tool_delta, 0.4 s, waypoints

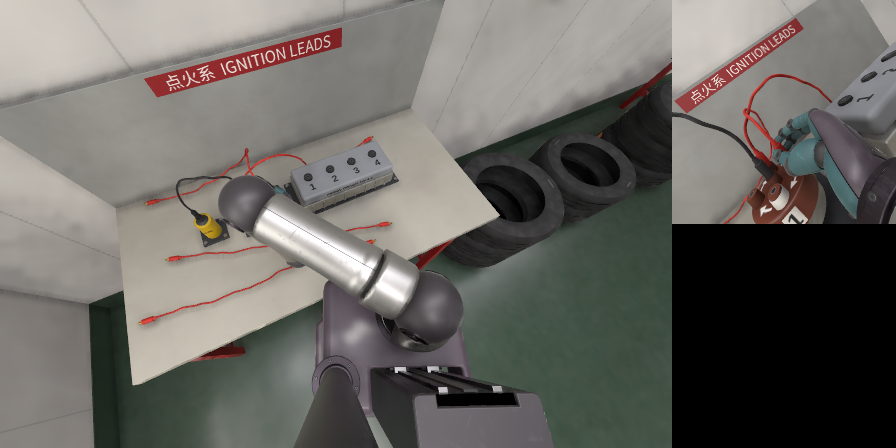R -237 709 447, -85 7 52, 49 -25 84, 7, tips 19 40 123, 25 63 126, 6 60 126, -10 43 56, -22 41 51. Base. Camera 836, 0 90 43, 100 0 0

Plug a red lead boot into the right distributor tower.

R505505500501500521493t506550460i493467483m499470481r500500500l501499500 B500500500
